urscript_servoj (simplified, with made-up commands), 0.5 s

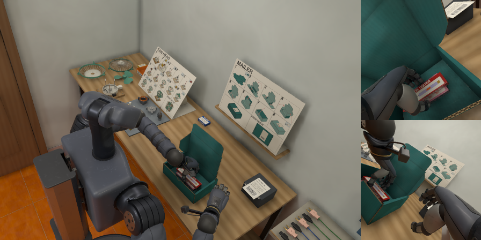R joints -14 46 -4 135 40 -33 5, 455 -188 118, 50 31 -81, 69 42 59, 57, tips 15 11 124, 21 83 125, 4 83 126, -12 83 122, -27 85 109. L joints 63 21 -88 112 27 -95 93, 472 7 40, 0 0 -100, -100 -8 0, 49, tips 15 -14 124, 21 -78 125, 4 -79 125, -13 -79 122, -27 -79 110. Torso joints 674. Base. Camera -190 -647 1211, 49 57 -66, 81 -58 9
right: servoj([-0.2426, 0.8022, -0.0687, 2.3475, 0.7016, -0.5717, 0.0869])
right: rq_move(103)
right: set_thumb([0.015, 0.011, 0.124])
right: set_index([0.021, 0.083, 0.125])
right: set_middle([0.004, 0.083, 0.126])
right: set_ring([-0.012, 0.083, 0.122])
right: set_little([-0.027, 0.085, 0.109])
left: servoj([1.0992, 0.3648, -1.5353, 1.9624, 0.4685, -1.6562, 1.6226])
left: rq_move(125)
left: set_thumb([0.015, -0.014, 0.124])
left: set_index([0.021, -0.078, 0.125])
left: set_middle([0.004, -0.079, 0.125])
left: set_ring([-0.013, -0.079, 0.122])
left: set_little([-0.027, -0.079, 0.110])
set_torso([0.674])
set_base([0.000, 0.000, 0.0000])

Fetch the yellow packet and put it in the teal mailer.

right: servoj([-0.2439, 0.8018, -0.0679, 2.3488, 0.7008, -0.5718, 0.0870])
right: rq_move(102)
right: set_thumb([0.015, 0.010, 0.124])
right: set_middle([0.003, 0.084, 0.126])
left: servoj([1.1331, 0.3747, -1.4917, 2.0291, 0.5193, -1.7153, 1.6032])
left: rq_move(117)
left: set_thumb([0.015, -0.013, 0.124])
left: set_index([0.021, -0.080, 0.125])
left: set_middle([0.004, -0.081, 0.125])
left: set_ring([-0.013, -0.081, 0.122])
left: set_little([-0.027, -0.083, 0.109])
set_base([0.000, 0.000, -0.0002])
